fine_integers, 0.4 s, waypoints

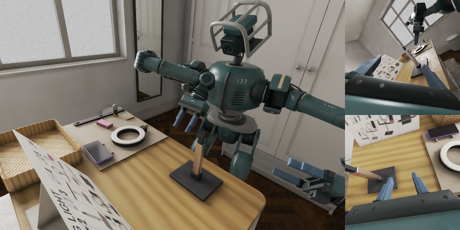R 434 -59 949, 65 -13 -75, -21 -98 -2, 50. L 483 300 965, 9 -98 16, -59 -18 -79, 110. Base. Camera 1015 248 1334, -76 -46 -45, -54 84 4
43350,-5945,94895,28695,-3098,10835,5001,48276,30038,96535,6548,-16880,20392,11000,0,0,0

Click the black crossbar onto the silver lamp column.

41862,-21133,94570,29800,-3248,7915,5001,48273,30059,96516,6553,-16885,20389,11000,17,-4,3
